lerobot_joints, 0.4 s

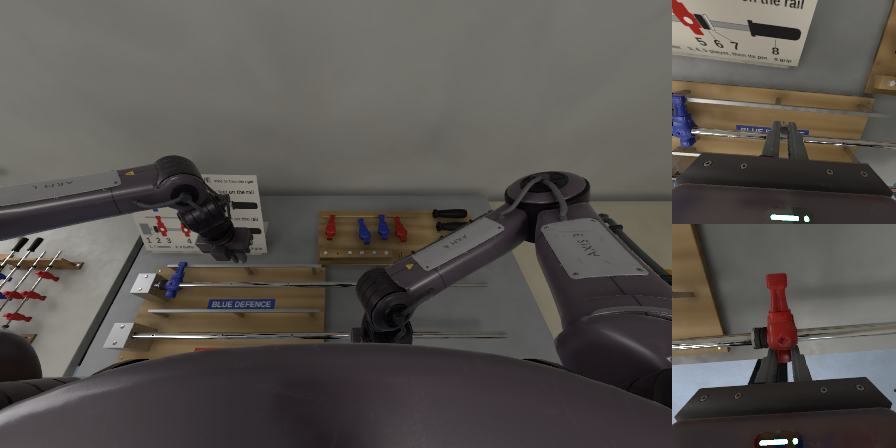R joints 75 22 -119 133 -73 -33 18, 189 -85 79, -2 0 -100, 1 -100 0, 19. L joints 95 61 -113 117 -71 -7 -36, 397 261 144, 0 0 -100, 0 -100 0, 10. Torso joints 821. Base. Head 0 56. Camera 127 1 712, 56 0 -83, 0 -100 0
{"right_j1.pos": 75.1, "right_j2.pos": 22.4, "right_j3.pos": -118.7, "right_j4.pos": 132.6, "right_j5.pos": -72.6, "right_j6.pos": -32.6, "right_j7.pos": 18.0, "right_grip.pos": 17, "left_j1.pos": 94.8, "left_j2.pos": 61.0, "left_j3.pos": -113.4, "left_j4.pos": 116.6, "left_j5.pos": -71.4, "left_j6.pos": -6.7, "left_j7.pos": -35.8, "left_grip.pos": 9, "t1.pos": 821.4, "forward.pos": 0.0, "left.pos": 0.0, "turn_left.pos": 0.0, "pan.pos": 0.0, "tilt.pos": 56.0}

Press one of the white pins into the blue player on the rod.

{"right_j1.pos": 79.9, "right_j2.pos": -3.2, "right_j3.pos": -117.8, "right_j4.pos": 119.6, "right_j5.pos": -71.0, "right_j6.pos": -22.2, "right_j7.pos": 31.2, "right_grip.pos": 10, "left_j1.pos": 97.0, "left_j2.pos": 78.9, "left_j3.pos": -116.3, "left_j4.pos": 115.6, "left_j5.pos": -71.5, "left_j6.pos": -7.4, "left_j7.pos": -54.6, "left_grip.pos": 0, "t1.pos": 822.2, "forward.pos": 0.0, "left.pos": 0.0, "turn_left.pos": 0.0, "pan.pos": 0.0, "tilt.pos": 55.9}
